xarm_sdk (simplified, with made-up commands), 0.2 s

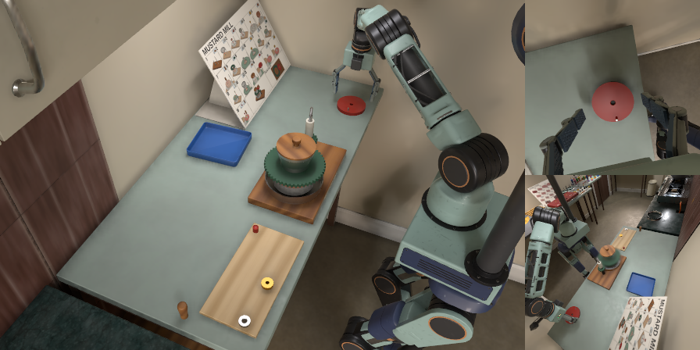R 481 -453 53, 0 -1 -100, -98 -18 0, 118. Base. Camera 12 888 1070, 37 -59 -72, -85 -53 0
arm.set_servo_cartesian([480.6, -453.4, 53.0, -179.9, -0.4, -79.8])
arm.set_gripper_position(724)
base.move(0.0, 0.0, 0.0)

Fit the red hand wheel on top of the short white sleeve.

arm.set_servo_cartesian([481.5, -449.3, 37.0, -179.9, -0.3, -79.7])
base.move(0.0, 0.2, 0.0)
